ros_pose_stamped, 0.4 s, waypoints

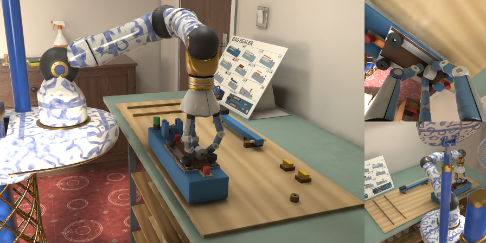R 351 -374 102, -1 0 -100, 10 -100 -1, 25, tips 0 -13 147, 22 13 147, -20 11 147. Base. Camera 12 -1195 470, 32 89 -32, 94 -33 2
pose: {position: {x: 0.3508, y: -0.3743, z: 0.1023}, orientation: {x: -0.999, y: -0.048, z: 0.003, w: 0.003}}
gripper: {position: 0.0253}
thumb: {thumb_x: 0.0000, thumb_y: -0.0131, thumb_z: 0.1471}
index: {index_x: 0.0224, index_y: 0.0128, index_z: 0.1469}
middle: {middle_x: -0.0201, middle_y: 0.0112, middle_z: 0.1470}
base: {forward: 0.0000, left: 0.0000, turn_left: 0.000}

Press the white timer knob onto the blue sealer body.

gripper: {position: 0.0189}
thumb: {thumb_x: 0.0000, thumb_y: -0.0058, thumb_z: 0.1468}
index: {index_x: 0.0206, index_y: 0.0119, index_z: 0.1465}
middle: {middle_x: -0.0180, middle_y: 0.0109, middle_z: 0.1462}
